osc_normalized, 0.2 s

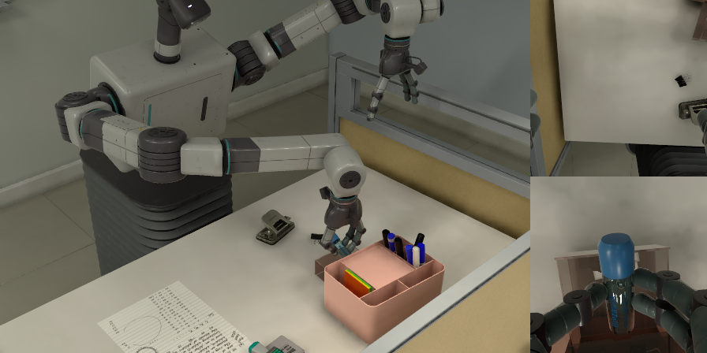R 682 72 830, -11 12 -99, 14 99 10, 19, tips 0 -18 144, 12 19 146, -12 18 146. L 595 327 1080, 0 0 -100, 0 -100 0, 126, tips 0 75 145, 12 -74 147, -12 -74 147. Camera 1560 -889 1797, -66 55 -51, 65 76 -2

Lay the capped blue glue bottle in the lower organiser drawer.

[0.045, -0.001, -0.093, -0.002, -0.007, 0.012, 0.93, 0.000, 0.000, 0.000, 0.000, 0.000, 0.000, 0.000, 0.000, 0.000, 0.003, 0.000, -0.001, 0.000, 0.000, 0.000, -1.00, 0.000, 0.000, 0.000, 0.000, 0.000, 0.000, 0.000, 0.000, 0.000]
